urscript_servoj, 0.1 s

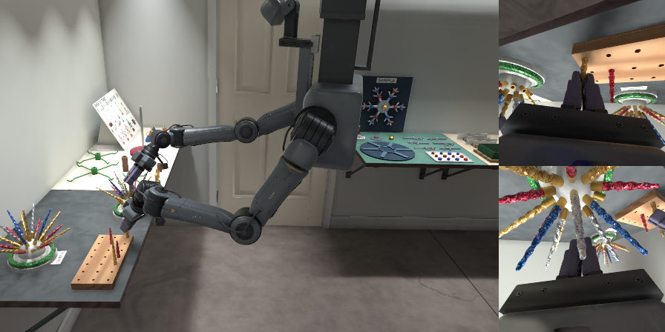R joints 59 -14 2 28 -36 -47 -12, 755 70 905, 41 59 -69, -82 57 -1, 9. L joints 25 13 3 81 -51 -63 35, 657 271 828, 56 -14 -82, 24 97 0, 10. Torso joints 388. Base. Camera -51 1368 1594, 22 -90 -39, -97 -25 3
servoj([1.0311, -0.2359, 0.0330, 0.4843, -0.6266, -0.8253, -0.2110]) # right
rq_move(229) # right
servoj([0.4308, 0.2247, 0.0548, 1.4146, -0.8967, -1.0928, 0.6176]) # left
rq_move(228) # left
set_torso([0.388])
set_base([0.000, 0.000, 0.0000])

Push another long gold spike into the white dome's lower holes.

servoj([1.0258, -0.2365, 0.0357, 0.4879, -0.6344, -0.8343, -0.2033]) # right
rq_move(255) # right
servoj([0.4337, 0.2036, 0.0972, 1.4549, -0.9509, -1.1052, 0.6423]) # left
rq_move(254) # left
set_base([0.000, 0.000, 0.0002])
